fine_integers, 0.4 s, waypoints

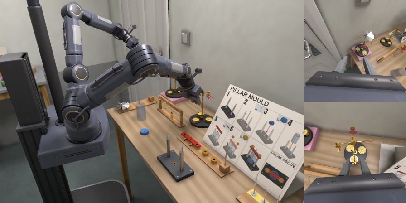R 633 -115 149, 46 20 -87, 41 -91 0, 29. L 508 395 308, 68 -32 -66, -43 -90 0, 50. Camera 123 -1080 699, 24 86 -45, 95 -30 -6
63254,-11473,14902,-28706,-6167,-7681,2905,50807,39536,30827,26443,-5947,11946,5005

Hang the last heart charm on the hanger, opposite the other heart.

63398,-10978,14275,-29060,-5187,-7759,2624,50825,39528,30817,26440,-5954,11966,5005
